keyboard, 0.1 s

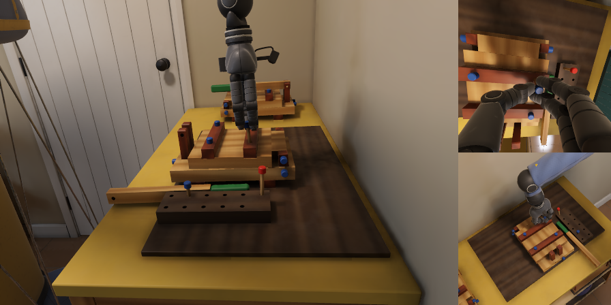R 25 228 692, 4 99 -14, -6 -14 -99, 0, tips 0 -10 175, 15 12 176, -15 0 173. Base. Camera 394, -3 40 92, 100 8 0

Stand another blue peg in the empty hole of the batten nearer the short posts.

> f3 thumb 0 2 -2 index 0 2 2
